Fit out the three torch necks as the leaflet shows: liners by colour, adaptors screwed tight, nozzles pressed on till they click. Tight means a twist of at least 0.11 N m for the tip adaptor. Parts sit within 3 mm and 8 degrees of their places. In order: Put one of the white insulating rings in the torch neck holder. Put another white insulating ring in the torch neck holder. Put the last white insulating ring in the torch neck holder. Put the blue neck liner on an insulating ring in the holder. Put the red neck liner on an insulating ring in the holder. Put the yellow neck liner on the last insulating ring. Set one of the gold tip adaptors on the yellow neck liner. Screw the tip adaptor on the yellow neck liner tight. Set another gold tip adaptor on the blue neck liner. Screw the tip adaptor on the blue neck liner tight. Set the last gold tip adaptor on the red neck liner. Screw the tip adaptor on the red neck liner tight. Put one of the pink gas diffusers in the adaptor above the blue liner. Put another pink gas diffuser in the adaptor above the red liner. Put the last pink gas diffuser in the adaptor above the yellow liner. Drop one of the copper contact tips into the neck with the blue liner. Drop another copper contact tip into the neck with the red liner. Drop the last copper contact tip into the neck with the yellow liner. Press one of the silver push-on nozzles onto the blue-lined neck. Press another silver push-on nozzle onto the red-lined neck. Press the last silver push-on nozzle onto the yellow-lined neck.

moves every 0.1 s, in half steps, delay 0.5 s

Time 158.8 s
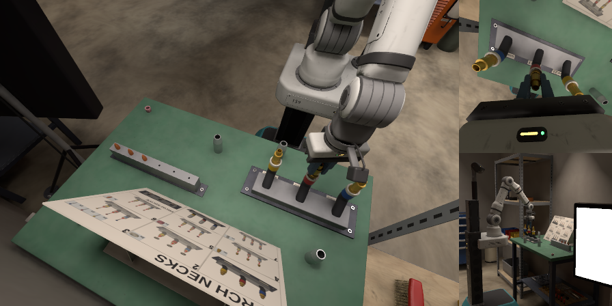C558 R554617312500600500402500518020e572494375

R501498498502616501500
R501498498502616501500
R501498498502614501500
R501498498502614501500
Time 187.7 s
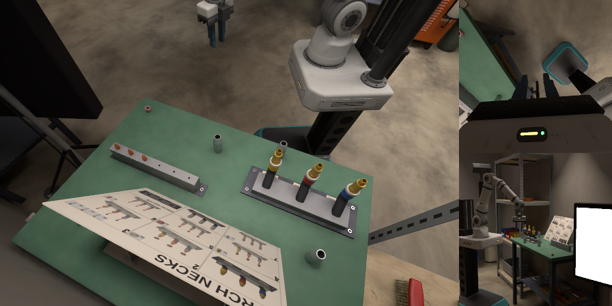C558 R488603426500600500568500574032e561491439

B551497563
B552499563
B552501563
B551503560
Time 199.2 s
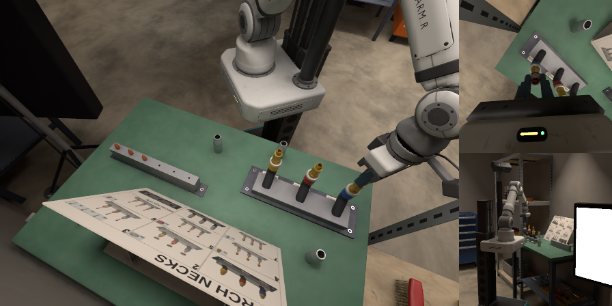C558 R576611302500600500407500463019e547506375

R500500500500500500513
hold
hold
hold
hold
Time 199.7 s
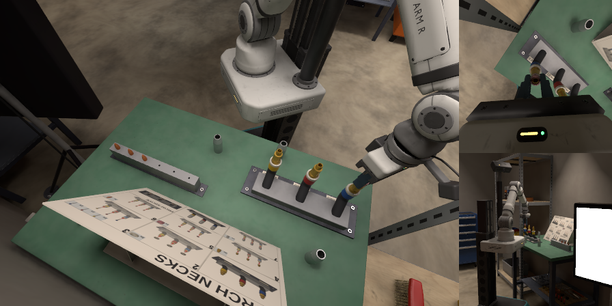C558 R576612302500600500407500463019e547507375

hold
R500480500
R494462501
R466450505500506500503
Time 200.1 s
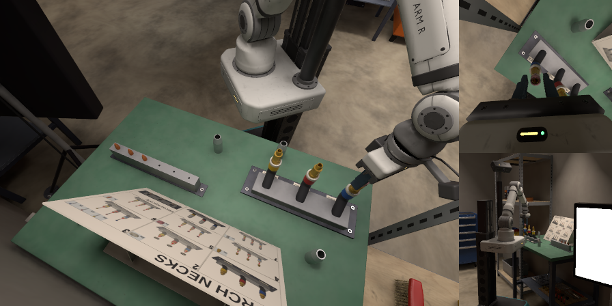C558 R576612302500600500407500463032e547507375

R434454511500512500500
R405468514500516500500
R391488519500518500500
R386502520500520500500
R386504520502520501500
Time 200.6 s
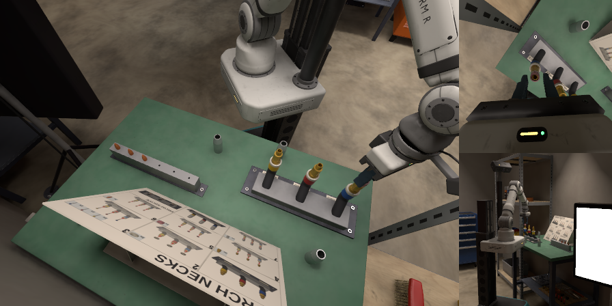C558 R574606302500600500407500464032e545504378

R383504520502520501500
R384504521500520500500
R384508521500522500500
R386508520499520502500
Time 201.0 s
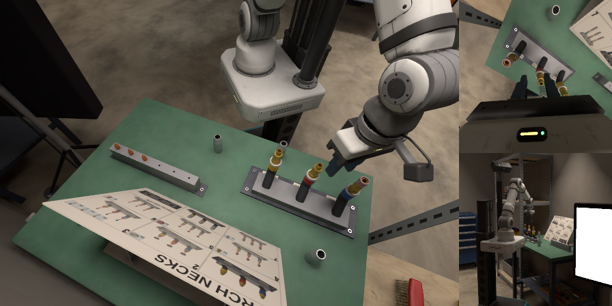C558 R553603306500600499403500476035e535499384

R386510520500520503500
R386510520502520501500
R386510520502520501500
R386510520500520500500
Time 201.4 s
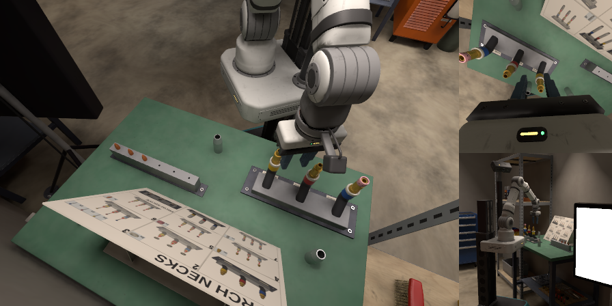C558 R529604310501600500400501491035e526496388

R384510518499520502500
R385510517500520503500
R385512514502520501500
R384512511500520500500
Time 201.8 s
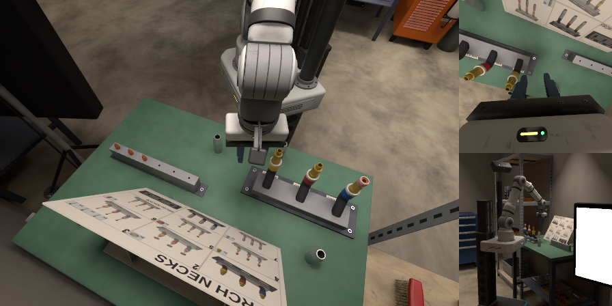C558 R506606315501600500400501505035e518496389

R382510507499522502500
R383510503500522503500
R385510497502520501500
R386512490500520500500
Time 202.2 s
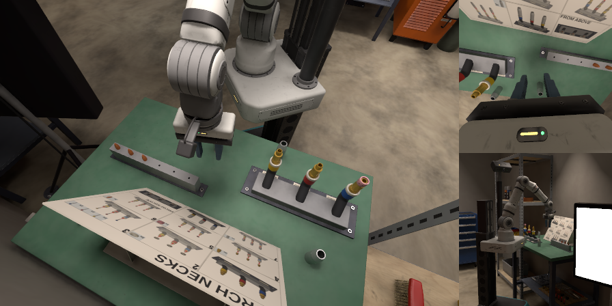C558 R482608318500600500402500519035e509497389

R386512482499520502500
R389512475500520503500
R392512464502520501500
R393512456500520500500
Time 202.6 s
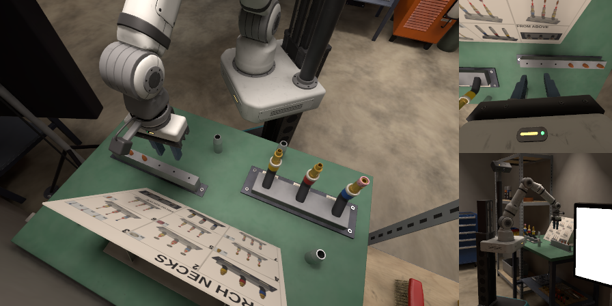C558 R458610319500600500406500534035e497502385

R396512452499520502500
R400516450499518502500
R405528447499518502500
R413544445499516502500
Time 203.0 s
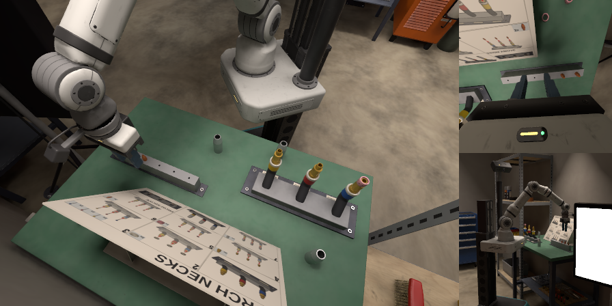C558 R435612314500600501412500547035e484511379

R430568450499514502500
R448586456499510502500
R460594460499508502500
R466590465499506502500
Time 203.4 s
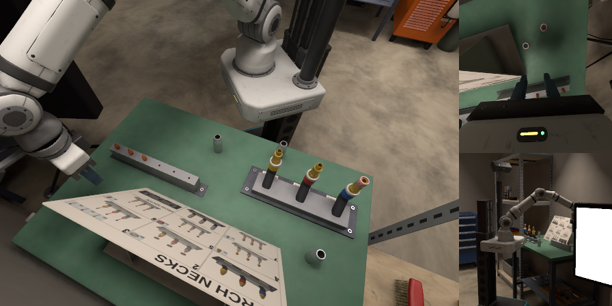C558 R414616304501600500419500559035e471528370

R478572476499504502500
R488550486
R495524494500502500500
hold
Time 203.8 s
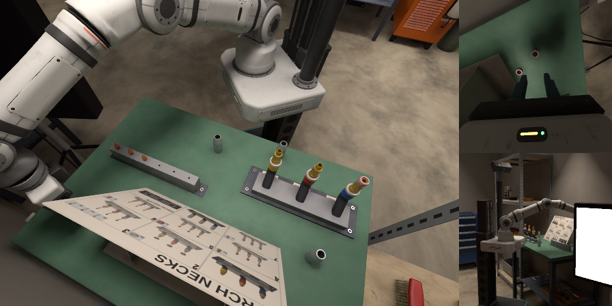C558 R402632295500600500424500565035e462552362

hold
hold
hold
hold
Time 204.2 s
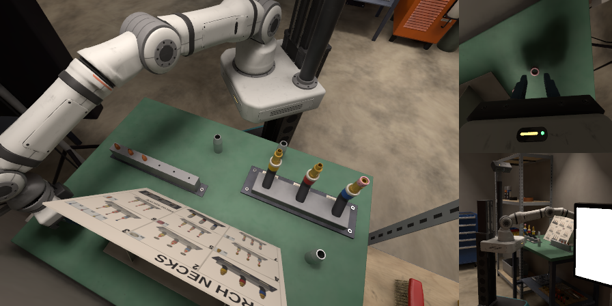C558 R398643291500600500426500567035e459566359

hold
R501508498
R500516497
R498526496
R500530497
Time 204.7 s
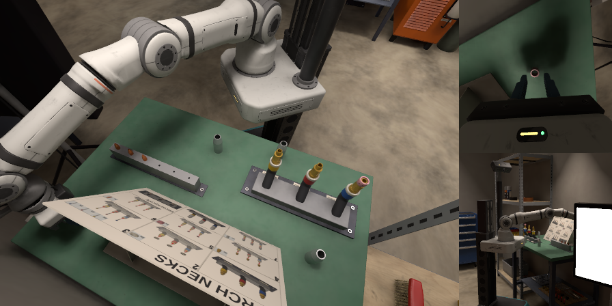C558 R398643291500600500426500567035e459567359

R501530498
R501520498499500502500
R500510500
hold
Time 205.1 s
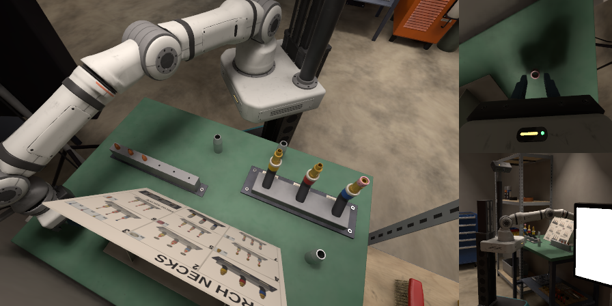C558 R398646291500600500426500567035e458570358

hold
R500500500500500500465
hold
hold
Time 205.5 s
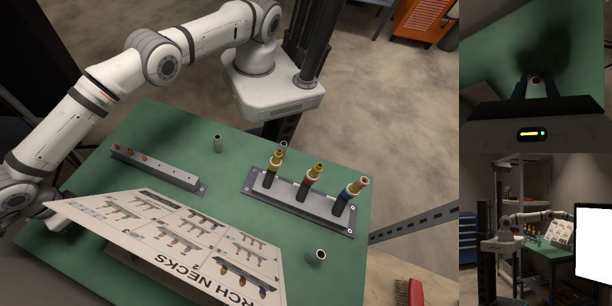C558 R398651290500600500426500567035e458572358

hold
hold
hold
hold
hold
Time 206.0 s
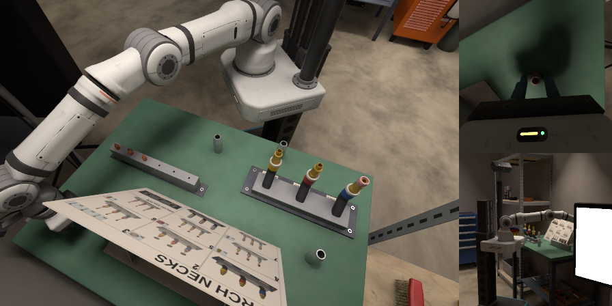C558 R398651290500600500426500567026e458572358

R502480501
R504458505
R512430514500496500500
R523414530500494500500
R535408543500492500500
R550416557501490498500
